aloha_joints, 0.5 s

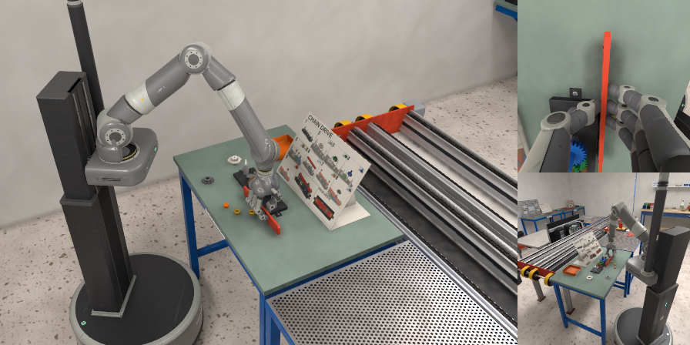R joints -20 47 -26 104 23 43 108, 597 -11 48, 0 0 -100, -83 -55 0, 2, tips 0 -14 176, 30 11 178, 0 12 178, -30 12 178. Torso joints 798. Base. Camera 704 -1501 1352, -7 80 -60, 100 9 0
[-0.342, 0.821, -0.462, 1.822, 0.395, 0.742, 1.889, 0.02, 0.000, -0.014, 0.176, 0.030, 0.011, 0.178, 0.000, 0.012, 0.178, -0.030, 0.012, 0.178, 0.798, 0.000, 0.000, 0.000]

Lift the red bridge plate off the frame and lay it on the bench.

[-0.304, 0.758, -0.500, 1.841, 0.343, 0.799, 1.835, 0.00, 0.000, 0.004, 0.167, 0.030, 0.001, 0.174, 0.000, 0.001, 0.174, -0.030, 0.002, 0.174, 0.798, 0.000, 0.000, 0.000]
